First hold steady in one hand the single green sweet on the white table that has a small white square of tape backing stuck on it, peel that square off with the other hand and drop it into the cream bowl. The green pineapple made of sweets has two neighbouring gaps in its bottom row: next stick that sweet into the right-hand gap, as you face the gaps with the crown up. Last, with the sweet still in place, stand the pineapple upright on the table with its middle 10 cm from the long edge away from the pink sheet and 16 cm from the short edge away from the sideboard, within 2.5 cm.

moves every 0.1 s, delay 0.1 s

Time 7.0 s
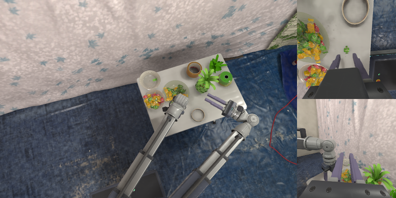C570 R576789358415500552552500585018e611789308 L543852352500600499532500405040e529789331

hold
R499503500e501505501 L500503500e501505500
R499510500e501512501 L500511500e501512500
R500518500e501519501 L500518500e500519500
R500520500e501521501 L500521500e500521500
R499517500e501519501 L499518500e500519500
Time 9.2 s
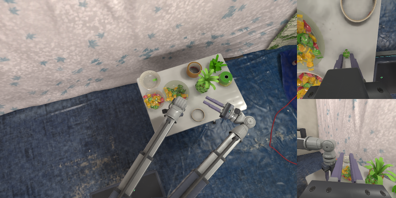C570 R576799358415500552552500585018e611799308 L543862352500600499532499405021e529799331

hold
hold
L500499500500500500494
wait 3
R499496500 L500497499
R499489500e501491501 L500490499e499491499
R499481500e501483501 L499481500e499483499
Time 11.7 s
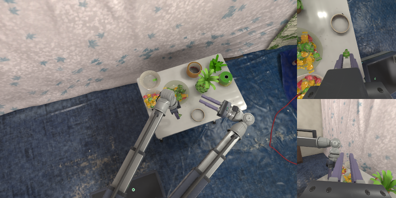C570 R567787355411499546546500589018e606787308 L545844347537590479512473405020e513787337

R477497490500495500500 L500456498496507466500
R478498490500495500500 L496452501499506466500
R479498490500495500500 L492448504501505466500
R479498491501495500500 L487444507503503466500
R478498492501495500500 L481440509505501466500
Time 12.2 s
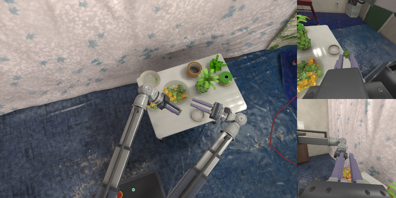C570 R555787350407498538538500593018e597787307 L544820348580552469482472406020e488787343

R471497497500494500500 L476439510506500467500
R461497506500493501500 L473441511507499469500
R459498511500493500500 L473449510507498474500
R465498510500495500500 L477461507505498480500
R476498507500497500500 L486475504503498488500
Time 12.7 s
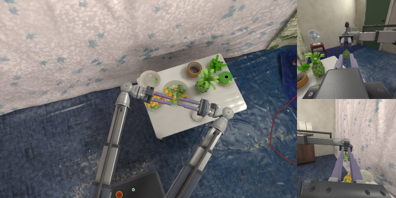C570 R537786352404498527527500596018e584787313 L531792353596507474474497403020e467787345

L493488501
hold
L500499499500500500500
hold
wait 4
R493499500
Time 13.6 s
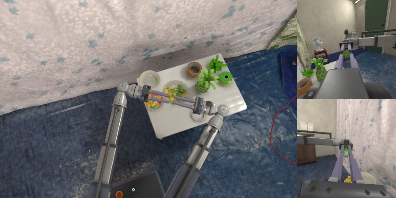C570 R533786353403497525525500597018e580787316 L528787354597500476476500403020e463787344

R488499501500499500500
R489499501 L499498500
R494499501
R497499500
R498498500
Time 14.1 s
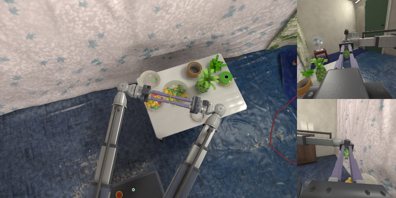C570 R529786354403497524524500597018e577787317 L528787354597500475475500403020e463787345

R498498500
hold
R499499499500500500497
hold
hold
R499499500500500500497
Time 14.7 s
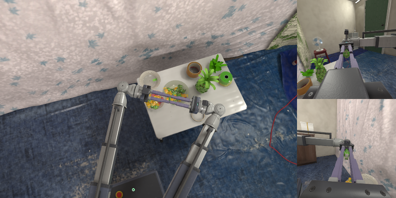C570 R528786354403497524524500597016e576787317 L528787354597500475475500403020e463787345

hold
R499499499500500500497
hold
R499499499500500500497
hold
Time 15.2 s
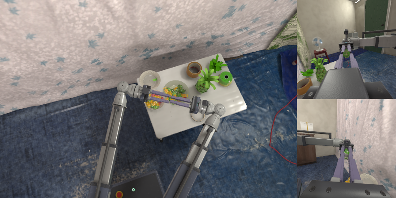C570 R529786354403497524524500597012e576787317 L528787354597500475475500403020e463787345

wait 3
R499499499
R501499499
R503499498
R505499498
R508499497
R511499497
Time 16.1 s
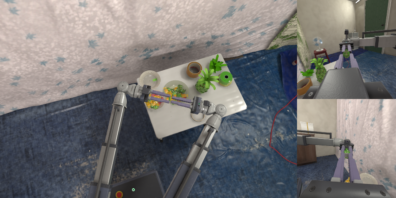C570 R530786353403498524524500597011e577787317 L528787354597500475475500403020e463787345

R508499498
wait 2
R499498499
R498500500500500499500 L498499499
R493510508498499495500 L493499499500497500500
R487521517495498490500 L485499498500494500500
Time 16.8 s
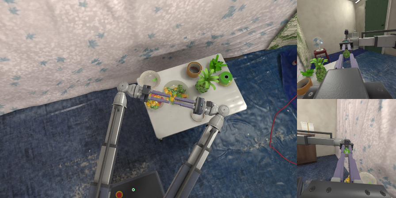C570 R533786353403498524524500597011e580787316 L528787354597500475475500403020e463787344

R482535525492498485500 L476499497500490500500
R478545530490497480500 L470498496500487500500
R477551532490497476500 L466498495500485500500
R479555533491496474500 L464499494500484500500
R482553531493496473500 L464499493500484500500
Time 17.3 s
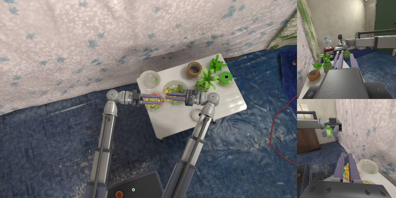C570 R523806367406530517521508598011e571787333 L515787352600500495495500400020e450787330

R484552531494495472500 L464498493500484500500
R485548530495494472500 L466498492500485500500
R486543530496494472500 L468499492500486500500
R487539531498493472500 L469499492500487500500
R487535533499492472500 L470499491500487500500
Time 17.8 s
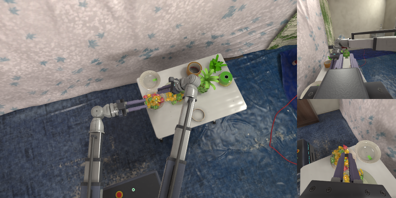C570 R515833384432573503515510598011e551787357 L496787349597500524524500403020e436787309

R488529533501492472500 L471499490500487500500
R488523534502491472500 L471498489500488500500
R487517535503491473500 L471498489501488500500
R487511535504491475500 L473499489500488500500
R488505529504492479500 L478499490500490500500
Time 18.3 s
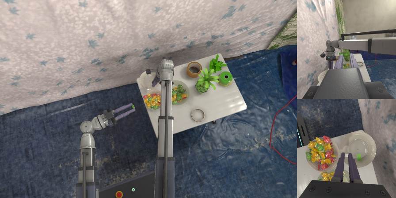C570 R508848403477597497502504600011e521787379 L480787343589500546546500411020e427787290

R490501521504494485500 L484499493500493500500
R495499511502497492500 L492499496
hold
hold
hold
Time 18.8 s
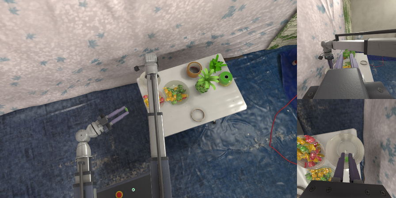C570 R504850412500600500493500600011e505787387 L473788340583500555555500417020e424787281

hold
R500499500501500500513
hold
R499499499500500500500
hold
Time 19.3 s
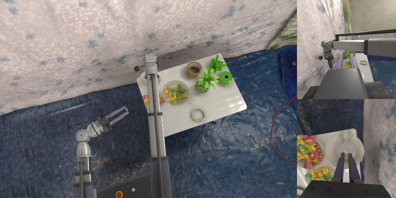C570 R503850412500600501493499600011e505787387 L473787340584500555555500416020e424787281

hold
R500499500
hold
hold
R499498493500502508540
R497496487500505517540
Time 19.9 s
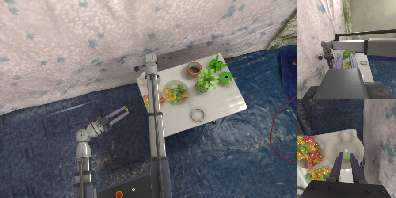C570 R503850412499600501494499600029e505787387 L473788340584500555555500416020e424787281

R497494487501505517540
R498495493501502509538
hold
R499499500
hold
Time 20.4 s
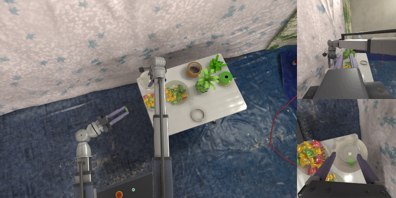C570 R502849408480598502499498600074e515787382 L473787340583500555555500417020e424787281

hold
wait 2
R500496499 L500496500
R500490499e501492500 L500490500e500492500
R500485500e501486500 L499485499e500486499
R500484500e501485501 L499484499e500485499
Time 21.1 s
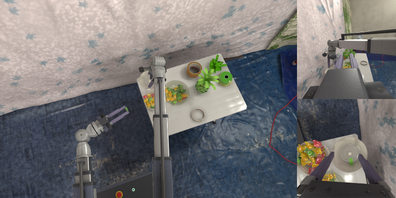C570 R502847408480598502499498600080e515786382 L473786340584500555555500416020e424786281

R500489500e501490500 L500489499e500490499
hold
hold
hold
hold
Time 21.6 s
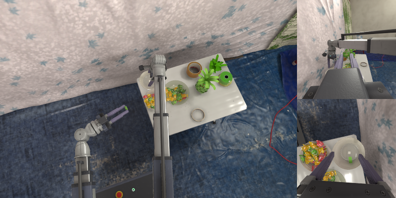C570 R502843408480598502499498600080e515781382 L473782340584500555555500416020e424781281

R499495494500503508500
R499489489501505517500
R501480485503508525500
R501470483504510530500
R504460483505511533500
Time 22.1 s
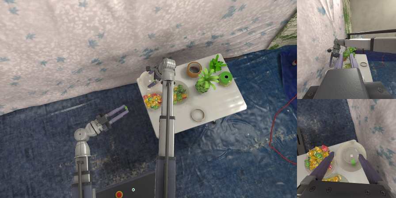C570 R502837403454589507509496600080e526781375 L473782340584500555555500416020e424781281

R507452485507511533500
R513445486508511533500
R519440487509511532500
R528440488509511530500
R536445490508510526500
